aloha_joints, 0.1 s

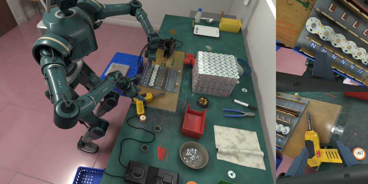R joints 79 58 -99 131 40 -55 59, 438 -138 101, 55 31 -78, 48 -87 -1, 62. L joints 83 43 -100 101 85 -78 72, 444 187 49, -5 0 -100, 24 -97 -1, 0. Torso joints 338. Base. Camera 550 -822 868, -12 67 -73, 98 19 1
[1.456, 0.755, -1.746, 1.761, 1.484, -1.363, 1.262, 0.00, 1.370, 1.011, -1.724, 2.278, 0.699, -0.962, 1.028, 0.57, 0.338, 0.000, 0.000, 0.000]

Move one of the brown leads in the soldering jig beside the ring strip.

[1.439, 0.745, -1.721, 1.770, 1.469, -1.367, 1.588, 0.03, 1.370, 1.011, -1.724, 2.278, 0.700, -0.962, 1.028, 0.57, 0.338, 0.000, 0.000, 0.000]
